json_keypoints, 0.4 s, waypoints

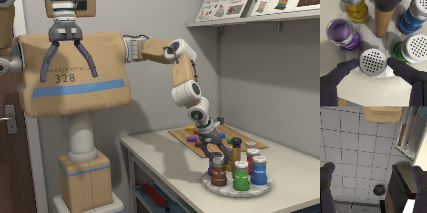R 394 -113 468, 0 0 -100, 0 100 0, 126, tips 0 -74 146, 0 74 147. L 441 384 116, -12 45 -89, 96 27 0, 45, tips 0 30 146, 0 -32 147. Base. Camera 1365 -340 568, -86 46 -21, 48 88 -4
{"right": {"points": [394.6, -113.2, 588.4, 394.4, -186.5, 468.6, 394.3, -40.4, 468.3], "thumb": [0.0, -74.4, 146.1], "index": [0.0, 73.6, 146.7]}, "left": {"points": [455.5, 330.6, 222.2, 472.6, 392.9, 115.9, 409.5, 375.4, 115.6], "thumb": [0.0, 30.4, 145.9], "index": [0.0, -31.6, 146.6]}, "base": [0.0, 0.0, 0.000]}

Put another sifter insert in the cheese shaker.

{"right": {"points": [394.3, -113.4, 588.6, 394.2, -186.6, 468.7, 394.2, -40.5, 468.5]}, "left": {"points": [429.7, 337.8, 261.8, 458.2, 403.4, 155.7, 372.1, 380.4, 155.7], "thumb": [0.0, 43.4, 145.9], "index": [0.0, -42.9, 146.5]}, "base": [0.0, 0.1, 0.000]}
